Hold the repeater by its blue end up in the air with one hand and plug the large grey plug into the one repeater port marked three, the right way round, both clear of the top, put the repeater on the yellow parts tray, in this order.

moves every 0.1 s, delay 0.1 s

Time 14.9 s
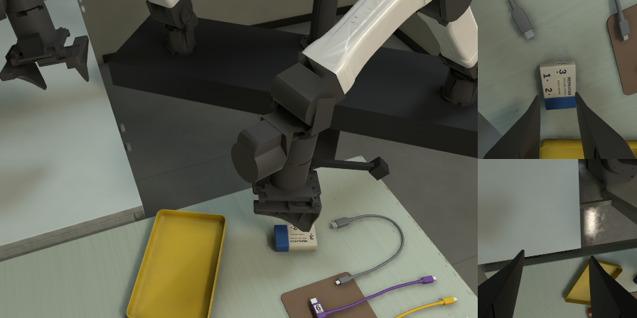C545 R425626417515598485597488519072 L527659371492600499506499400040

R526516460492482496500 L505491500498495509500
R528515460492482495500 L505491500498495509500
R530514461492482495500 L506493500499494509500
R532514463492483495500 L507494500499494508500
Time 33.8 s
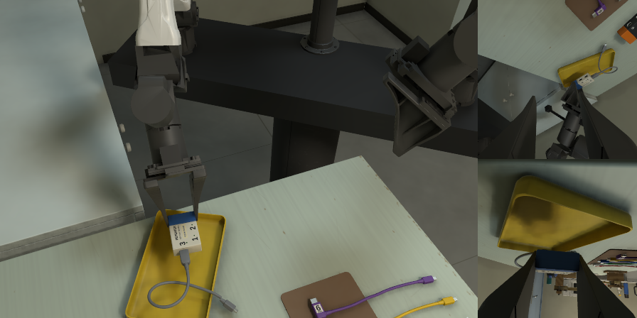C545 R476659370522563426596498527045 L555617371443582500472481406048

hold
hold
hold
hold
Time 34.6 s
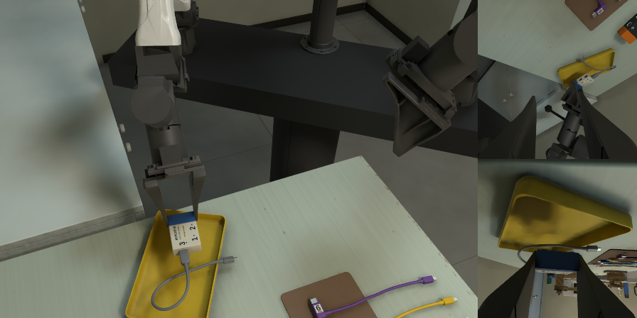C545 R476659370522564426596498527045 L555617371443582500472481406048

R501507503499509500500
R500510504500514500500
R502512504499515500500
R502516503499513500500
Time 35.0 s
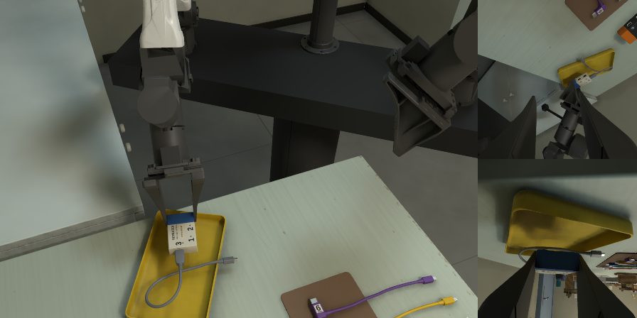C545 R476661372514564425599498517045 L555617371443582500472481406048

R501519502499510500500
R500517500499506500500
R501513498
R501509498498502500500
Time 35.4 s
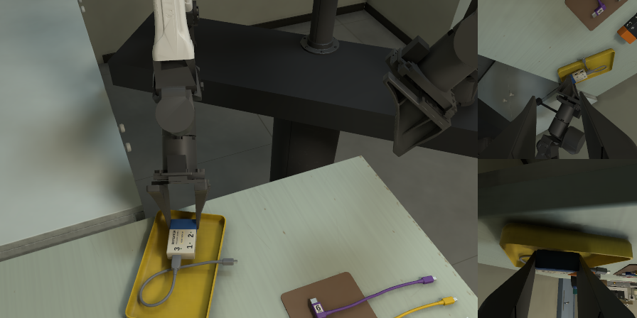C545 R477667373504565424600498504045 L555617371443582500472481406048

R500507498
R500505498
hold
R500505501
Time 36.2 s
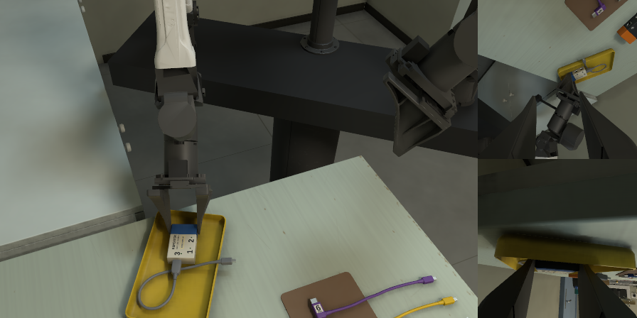C545 R477669372503563423600498503058 L555617371443582500472481406048

hold
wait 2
R500492501500500500500
R499479502
R500467507
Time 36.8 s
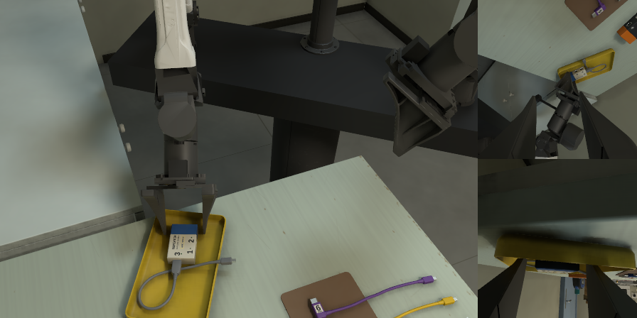C545 R477669372503564423600498503066 L555617371443582500472481406048

R500460511
R498459518
R498462525
R498468532
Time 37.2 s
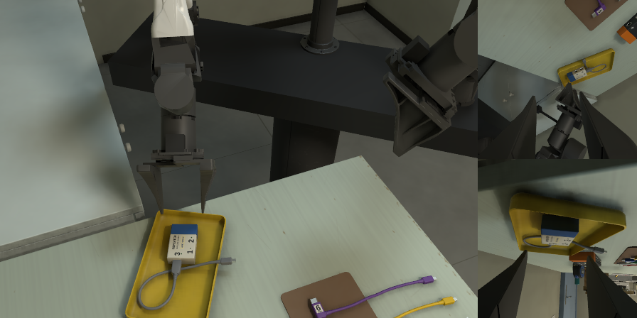C545 R476656376503563422600498503066 L555617371443582500472481406048

R498473535502501500500
R499479532
R500484526
R499491517
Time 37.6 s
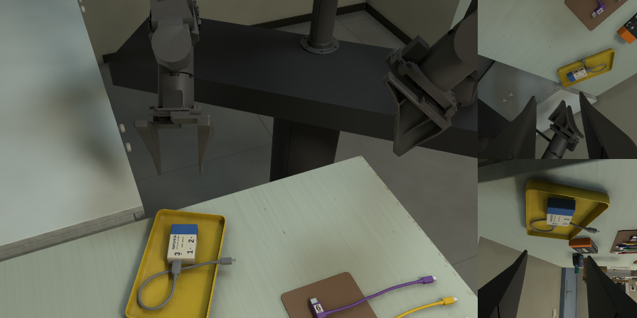C545 R476644386503563423600498502066 L555617371443582500472481406048

R499497510
hold
hold
hold
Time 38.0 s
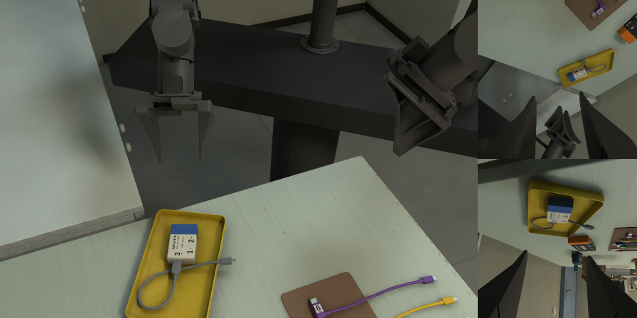C545 R476642390503563423600498502066 L555617371443582500472481406048

hold
hold
hold
hold
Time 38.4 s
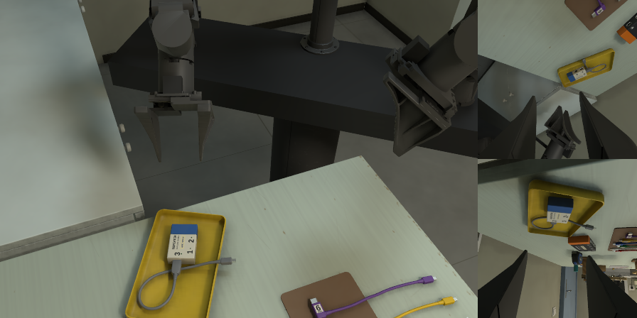C545 R476642390503563423600498502066 L555617371443582500472481406048

hold
hold
hold
hold
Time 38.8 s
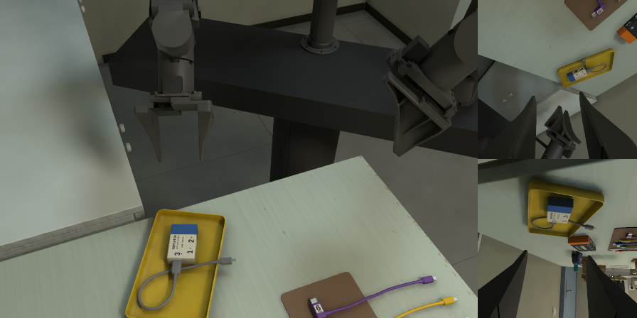C545 R476642390503563423600498502066 L555617371443582500472481406048

done
